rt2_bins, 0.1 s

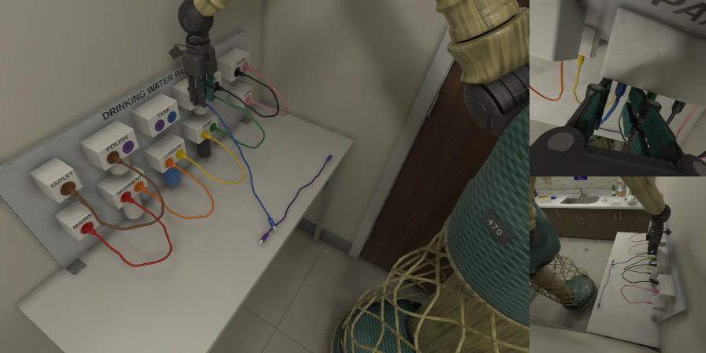R 675 -625 325, 3 -4 -100, -68 -73 1, 27. Base. Camera 683 231 867, -17 -67 -72, -98 20 4

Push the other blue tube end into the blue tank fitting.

0 120 139 130 131 132 143 187 128 128 128
